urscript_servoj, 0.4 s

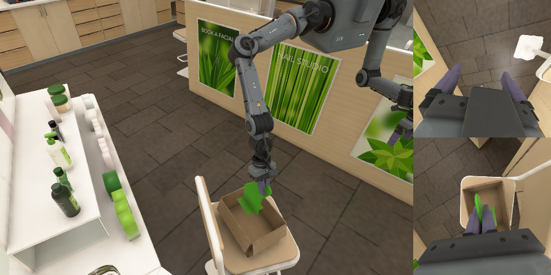R joints 45 80 -80 78 -35 3 -97, 432 -614 137, 34 3 -94, 7 -100 0, 9. L joints 7 -1 -18 100 3 -107 16, 448 120 161, 0 0 -100, 0 -100 0, 94. Torso joints 645. Base. Camera 865 -1042 933, -68 29 -67, 39 92 0
servoj([0.7812, 1.4035, -1.3941, 1.3629, -0.6060, 0.0477, -1.6855]) # right
rq_move(230) # right
servoj([0.1202, -0.0244, -0.3175, 1.7428, 0.0470, -1.8646, 0.2731]) # left
rq_move(0) # left
set_torso([0.645])
set_base([0.000, 0.000, 0.0000])

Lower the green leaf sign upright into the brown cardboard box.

servoj([0.6770, 1.1751, -1.4364, 1.0407, -0.4574, 0.1363, -1.7649]) # right
rq_move(255) # right
servoj([0.1203, -0.0252, -0.3166, 1.7420, 0.0470, -1.8644, 0.2723]) # left
set_base([0.000, 0.000, -0.0001])
